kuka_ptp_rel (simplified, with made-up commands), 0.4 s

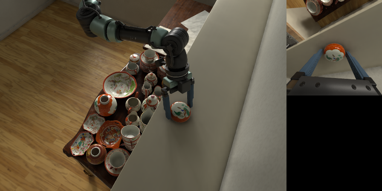R joints 56 92 -76 58 72 -84 32, 623 -305 606, 32 -20 -92, 53 85 0, 80. Torso joints 989. Camera 641 -655 1191, -22 49 -84, 89 46 4

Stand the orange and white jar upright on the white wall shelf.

PTP_REL {A1 11.83, A2 0.40, A3 3.60, A4 20.15, A5 3.84, A6 -6.38, A7 3.35}
SET_torso({t1 -1.2})
